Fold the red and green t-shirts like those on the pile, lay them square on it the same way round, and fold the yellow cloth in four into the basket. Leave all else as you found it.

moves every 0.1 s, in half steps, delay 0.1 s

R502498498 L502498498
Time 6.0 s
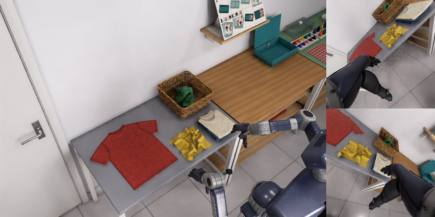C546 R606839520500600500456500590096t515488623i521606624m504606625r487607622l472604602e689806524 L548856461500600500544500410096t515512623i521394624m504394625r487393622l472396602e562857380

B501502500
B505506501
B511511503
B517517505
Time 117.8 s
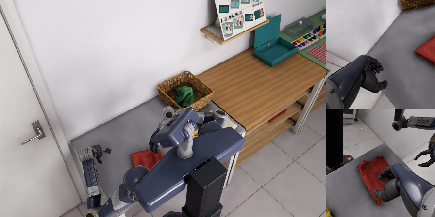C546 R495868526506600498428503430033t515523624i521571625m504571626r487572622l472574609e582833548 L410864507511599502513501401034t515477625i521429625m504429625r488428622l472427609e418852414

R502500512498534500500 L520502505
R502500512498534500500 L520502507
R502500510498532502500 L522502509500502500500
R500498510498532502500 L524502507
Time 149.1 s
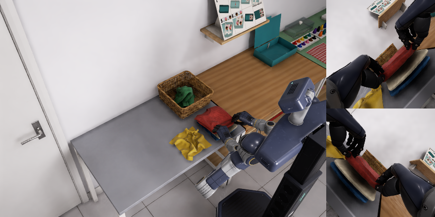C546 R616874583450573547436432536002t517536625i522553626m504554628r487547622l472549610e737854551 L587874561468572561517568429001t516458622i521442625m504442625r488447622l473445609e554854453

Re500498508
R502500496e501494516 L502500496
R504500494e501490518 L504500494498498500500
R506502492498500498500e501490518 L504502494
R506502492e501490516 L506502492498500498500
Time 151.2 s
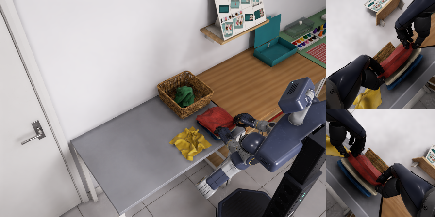C546 R619876579453577543433437540020t515529624i521562626m504566626r487563622l471568611e737846565 L590876557470577557520563425023t515471624i521433625m504432625r488434622l472432610e554854452

R502492494496500496500t500492500i500510499r501509499l501506499 L504494494496500496500t500507500l501494499
R502492496494500496500t500498500m500501499 L504492494496500496500t500502500
R502492498494500496500 L502492496494500496500
R502492496496500496500 L502492496494500496500
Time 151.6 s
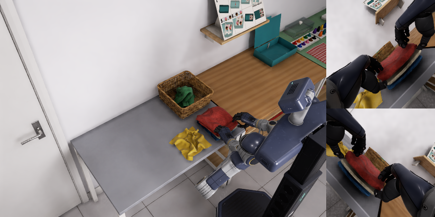C546 R619874578456580540431441543035t515522624i521572625m504572625r488571621l472574610e737845567 L590875556473580554522559423034t515478624i521429625m504428625r488429622l472427609e554854452

R502492496496500496500 L502492496496500496500
R502492498494500496500 L504492496496500496500
R502492496494500498500 L502492498494500498500
R502492496496500498500 L502492498494500498500
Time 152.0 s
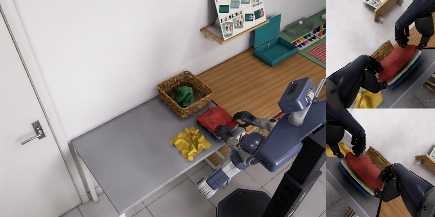C546 R620873578458583537430445545035t515522624i521572625m504572625r488572621l472574610e736845568 L591873556475583551524556421034t515478624i521429625m504428625r488429622l472426609e554855453

R500494498496500498500 L502494498496500496500
R500494498498500498500 L500496498
L500496498
hold
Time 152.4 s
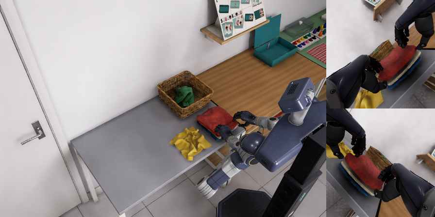C546 R620872577459584536429446546035t515522624i521572625m504572625r488572621l472574610e735844570 L591872555477584549525554420034t515478624i521429625m504428625r488429622l472426609e554855453

hold
hold
R502492500496500498500 L500492498496500498500
R502484500494498496500 L500484498494502496500
R500470500488498494500 L498468498490502492500
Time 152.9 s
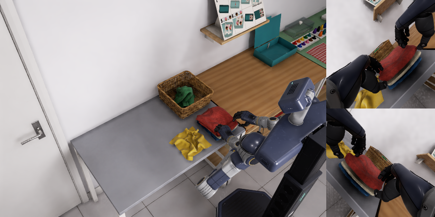C546 R620871578460585534428448547035t515522624i521572625m504572625r488572621l472574610e735843571 L591871555478585547525552418034t515478624i521429625m504428625r488429622l472426609e555855453

R500454500484500491500 L496452496486502487500
R496442500482500487500 L494442494483504485500
R494436502483502485500 L488438494481502485500e506514546
R486436505483506485500 L476440491480500487500e498506558
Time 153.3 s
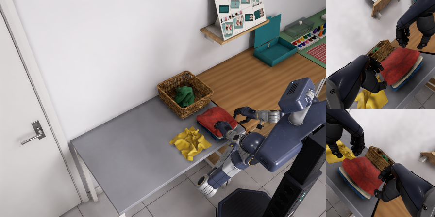C546 R620861578467591523425460552035t515522624i521572625m504572625r488572621l472574610e727838582 L590861554487592538528540413034t515478624i521428625m504428625r488429622l472426609e556858460

R478440511485508485500e411472569 L466446489480498487500e482492555
R469444515486510487500e407464564 L457452486480498489500
R465448519488512490500 L449456486482498491500
R461456522490512490500 L445462484486498493500
